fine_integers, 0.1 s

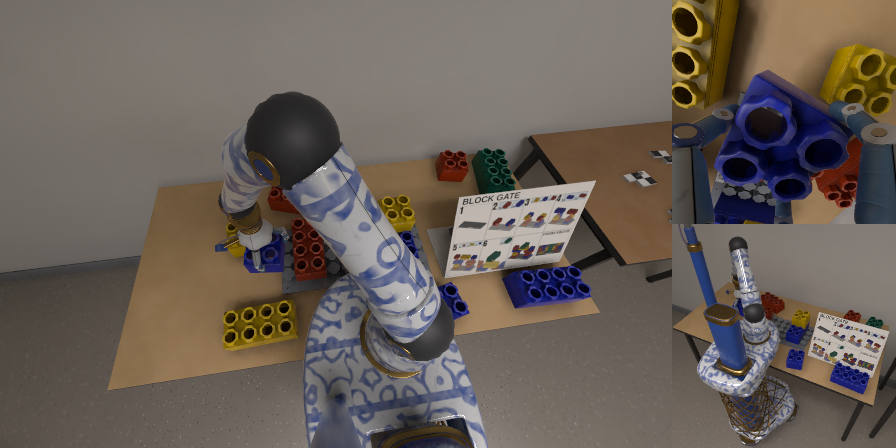R 352 306 157, 1 1 -100, 99 -11 1, 109, tips 0 -60 147, 56 31 147, -56 31 147. Base. Head -8 60. Camera 6 142 859, 50 -7 -87, -14 -99 0
35171,30556,15746,23343,20988,231,10931,0,-5997,14670,5616,3136,14708,-5561,3103,14720,0,0,0,-1410,10459

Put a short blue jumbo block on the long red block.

37627,25941,17070,22944,21386,61,9431,0,-4845,14670,3830,2253,14782,-3777,2154,14779,-1,0,0,-1415,10457
